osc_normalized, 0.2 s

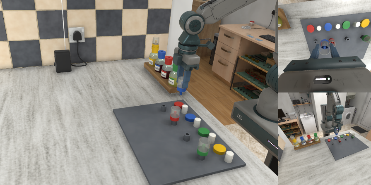R 482 -79 170, 1 0 -100, 0 100 0, 35. Camera 961 712 603, -32 -82 -47, -94 33 6

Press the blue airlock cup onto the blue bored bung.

[-0.068, -0.288, 0.057, 0.000, 0.000, 0.000, 0.54]
